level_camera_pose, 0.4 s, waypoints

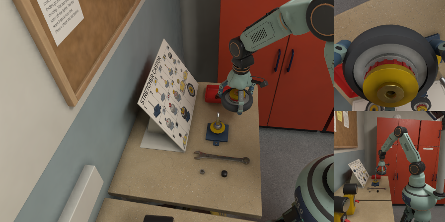R 203 757 775, 0 100 1, -88 1 -47, 116, tips 0 -64 147, 57 33 147, -58 34 147. Base. Camera 886, -8 71 70, 99 11 0
R551689444500600501412501453116t500500500i500500500m500500500 B500500500

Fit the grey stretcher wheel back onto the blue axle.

R537677433500600501411500453101t500547492i438465479m562464481
